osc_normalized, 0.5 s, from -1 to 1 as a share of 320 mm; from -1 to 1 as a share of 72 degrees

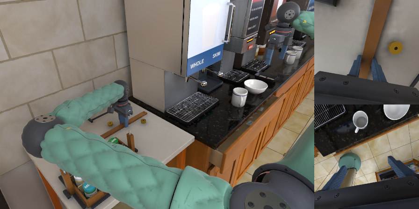R 508 -539 329, 0 0 -100, 0 -100 0, 110. L 879 117 13, 0 0 -100, 98 20 0, 27. Base. Camera 6 503 717, 70 -48 -53, -58 -82 -2

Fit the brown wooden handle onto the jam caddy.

[0.001, -0.002, -0.001, 0.000, 0.000, 0.000, -1.00, -0.059, 0.055, 0.122, 0.000, 0.000, 0.000, 0.99, 0.000, 0.000, 0.000]
